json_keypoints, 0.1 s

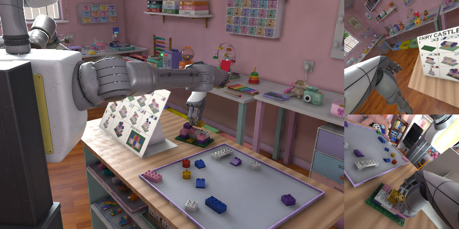R 612 -469 92, 0 0 -100, -88 48 0, 25, tips 15 30 134, 25 72 135, 6 71 135, -11 47 60. L 552 107 315, 0 0 -100, -100 0 0, 104, tips 9 10 133, 25 -112 135, 6 -113 135, -11 -113 131. Base. Camera -726 -490 634, 93 10 -36, 10 -99 0
{"right": {"points": [612.6, -469.5, 212.4, 632.2, -480.2, 92.4, 592.7, -458.5, 92.5], "thumb": [15.2, 30.1, 133.6], "index": [24.8, 71.6, 135.0], "middle": [5.9, 71.1, 135.1], "ring": [-10.8, 47.1, 60.1]}, "left": {"points": [552.3, 106.7, 435.1, 490.2, 106.9, 315.2, 613.9, 106.9, 315.0], "thumb": [8.8, 9.9, 133.1], "index": [24.9, -112.4, 134.9], "middle": [6.5, -112.6, 135.3], "ring": [-11.3, -113.2, 131.3]}, "base": [0.0, 0.0, 0.000]}

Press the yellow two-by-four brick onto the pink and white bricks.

{"right": {"points": [611.6, -470.3, 203.7, 624.8, -477.2, 83.7, 597.9, -463.0, 83.7], "thumb": [15.3, 70.2, 115.6], "index": [22.8, 51.3, 128.0], "middle": [6.0, 50.0, 125.7], "ring": [-10.7, 46.5, 60.2]}, "left": {"points": [552.3, 106.8, 435.1, 490.1, 106.9, 315.3, 613.8, 107.0, 314.9]}}
